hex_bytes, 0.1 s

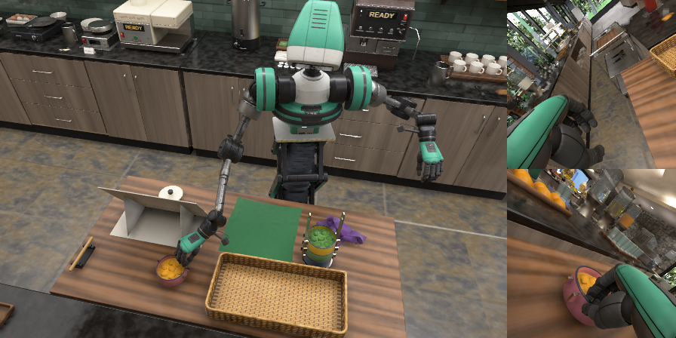R -261 1255 812, -30 93 -21, -75 -36 -55, 0, tips 17 42 124, 20 56 126, 4 53 125, -13 56 121, -28 52 110. L 677 966 1027, 2 98 -18, -5 18 98, 28, tips 15 -25 124, 21 -69 125, 5 -68 125, -13 -69 121, -28 -71 109. Base. Camera 2103, 1 67 74, 100 -1 0

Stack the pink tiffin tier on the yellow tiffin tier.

8028217AE800800800FFF800800800800800800800800800800800800800800800800800800800800800B3F800800800800800800800800800800800800800800800800800800
